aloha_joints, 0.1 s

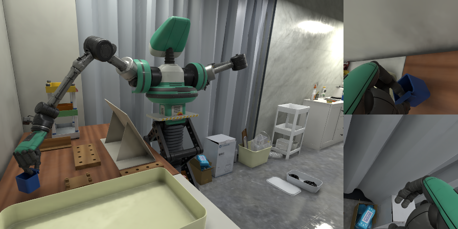R joints 65 137 -61 128 -85 47 -153, 303 -524 296, 1 -1 -100, 91 -41 1, 36, tips 15 21 124, 24 73 126, 6 73 126, -10 40 66, -21 39 60. L joints 50 136 -129 88 -98 30 -85, -248 712 98, -16 -14 -98, 68 -73 -1, 0, tips 15 -35 124, 16 -55 125, 7 -45 63, -10 -43 56, -22 -42 51. Torso joints 273. Base. Camera -1011 601 479, 83 -50 -25, -51 -86 4
[0.864, 2.372, -2.251, 1.533, -1.702, 0.516, -1.480, 0.00, 0.015, -0.035, 0.124, 0.016, -0.055, 0.125, 0.007, -0.045, 0.063, -0.010, -0.043, 0.056, -0.022, -0.042, 0.051, 1.133, 2.385, -1.065, 2.233, -1.481, 0.825, -2.673, 0.38, 0.015, 0.021, 0.124, 0.024, 0.073, 0.126, 0.006, 0.073, 0.126, -0.010, 0.040, 0.066, -0.021, 0.039, 0.060, 0.273, 0.000, 0.000, 0.000]

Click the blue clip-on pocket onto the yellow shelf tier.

[0.815, 2.384, -2.226, 1.568, -1.678, 0.530, -1.441, 0.00, 0.017, -0.049, 0.119, 0.019, -0.041, 0.120, 0.007, -0.045, 0.063, -0.010, -0.044, 0.056, -0.021, -0.041, 0.051, 1.134, 2.384, -1.063, 2.231, -1.479, 0.827, -2.675, 0.37, 0.015, 0.022, 0.124, 0.024, 0.073, 0.126, 0.006, 0.073, 0.126, -0.010, 0.040, 0.065, -0.021, 0.039, 0.060, 0.273, 0.000, 0.000, 0.000]
